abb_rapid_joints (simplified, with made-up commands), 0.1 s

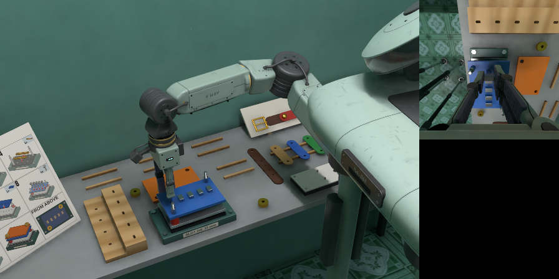R joints -4 109 -83 102 -71 92 10, 488 412 911, 0 0 -100, 99 13 0, 19. Torso joints 593. Base. Camera -557 571 1774, 80 -21 -57, -29 -96 -5
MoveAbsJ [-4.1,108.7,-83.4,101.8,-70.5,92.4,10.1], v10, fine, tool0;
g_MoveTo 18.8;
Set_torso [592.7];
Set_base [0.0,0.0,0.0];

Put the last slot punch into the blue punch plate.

MoveAbsJ [-3.8,108.2,-83.7,102.2,-70.8,91.8,10.1], v40, fine, tool0;
g_MoveTo 9.0;
